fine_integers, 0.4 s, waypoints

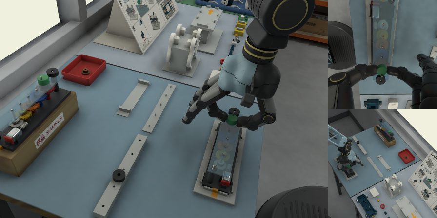R 535 92 66, 5 -1 -100, 100 -6 5, 18, tips 0 -23 157, 30 95 176, 0 19 159, -30 94 176. Camera 595 589 502, 15 -74 -66, -96 -26 8
53486,9163,6625,22626,21223,432,1835,0,-2301,15718,3034,9462,17628,0,1864,15950,-3034,9443,17624

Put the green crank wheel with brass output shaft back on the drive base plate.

53482,9163,6454,22624,21221,439,385,0,-1610,15431,3034,9450,17576,0,671,15419,-3034,9404,17641
